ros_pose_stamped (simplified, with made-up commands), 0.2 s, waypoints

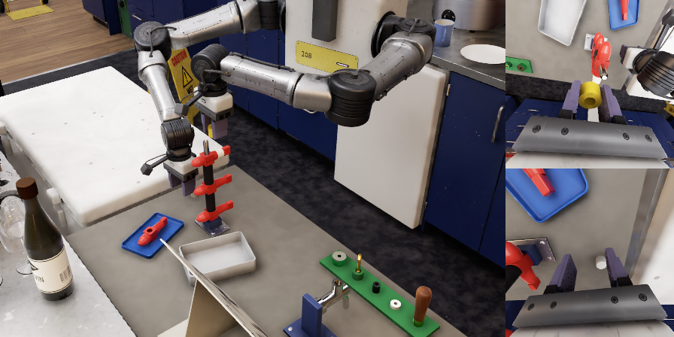R 510 -195 39, 0 0 -100, -13 -99 0, 49. L 519 -41 284, 1 0 -100, -24 -97 0, 31. Base. Camera 1384 805 974, -64 -53 -56, -63 77 -2
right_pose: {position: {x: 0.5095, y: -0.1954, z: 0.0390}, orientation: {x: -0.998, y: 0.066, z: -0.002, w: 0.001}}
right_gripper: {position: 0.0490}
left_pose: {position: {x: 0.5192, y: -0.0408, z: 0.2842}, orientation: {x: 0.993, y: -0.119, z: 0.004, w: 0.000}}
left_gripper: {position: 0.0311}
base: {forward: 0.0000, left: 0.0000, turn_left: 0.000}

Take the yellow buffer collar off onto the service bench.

right_pose: {position: {x: 0.5629, y: -0.1838, z: 0.0430}, orientation: {x: -1.000, y: 0.006, z: -0.002, w: 0.001}}
left_pose: {position: {x: 0.5069, y: -0.0013, z: 0.2550}, orientation: {x: 0.993, y: -0.119, z: 0.001, w: 0.000}}
left_gripper: {position: 0.0000}
